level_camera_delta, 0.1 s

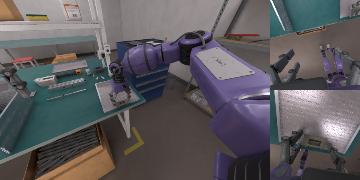R -91 438 445, 0 100 0, 88 0 47, 94. L -351 162 149, 0 100 0, 87 0 49, 128. Camera 464, 0 61 79, 100 0 0

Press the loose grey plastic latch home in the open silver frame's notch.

R500492500501500500460 L500500500
